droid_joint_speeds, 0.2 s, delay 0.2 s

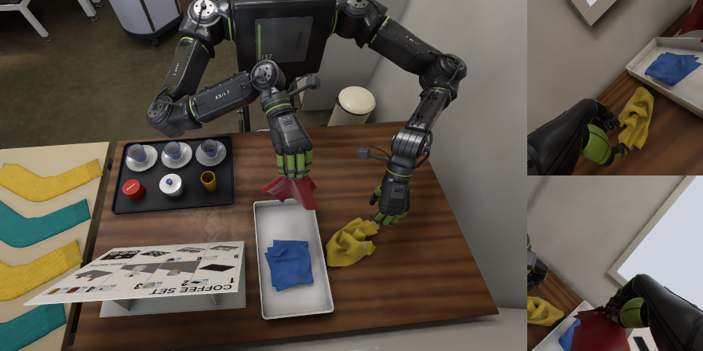R joints 74 25 -62 119 23 -88 61, 531 -9 307, 50 13 -86, 83 20 51, 0, tips 15 40 126, 23 50 126, 3 49 125, -13 47 122, -28 49 109. L joints 76 49 -78 93 59 -61 39, 585 227 125, -1 0 -100, -98 17 1, 31, tips 15 -24 124, 21 -70 125, 4 -70 125, -13 -70 122, -27 -72 109. Torso joints 390. Base. Camera 776 -124 802, -44 5 -90, 9 100 1

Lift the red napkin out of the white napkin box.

[0.02, 0.04, 0.06, 0.27, -0.08, -0.11, 0.05, 1.00, 0.000, 0.000, 0.000, 0.000, 0.000, 0.000, 0.000, 0.000, 0.000, 0.000, 0.000, 0.000, 0.000, 0.000, 0.000, 0.00, 0.00, 0.00, 0.00, 0.00, 0.00, 0.00, 0.68, 0.000, 0.000, 0.000, 0.000, 0.000, 0.000, 0.000, 0.000, 0.000, 0.000, 0.000, 0.000, 0.000, 0.000, 0.000, 0.000, 0.000, 0.000, 0.00]
